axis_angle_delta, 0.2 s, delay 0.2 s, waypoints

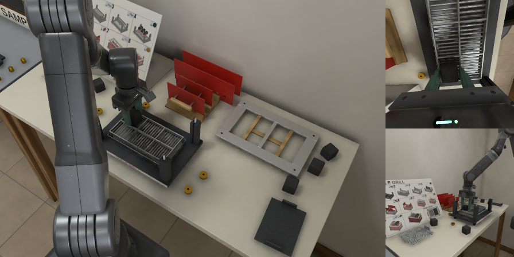R 456 225 83, 0 0 -100, -100 0 0, 45. Base. Camera -95 -343 984, 53 33 -78, 55 -84 2

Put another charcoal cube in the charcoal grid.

position: 0.1 0.3 4.1; rotation: 0.74 0.60 0.30 0.1; gripper: 5.6
base: 0.0 0.0 0.0
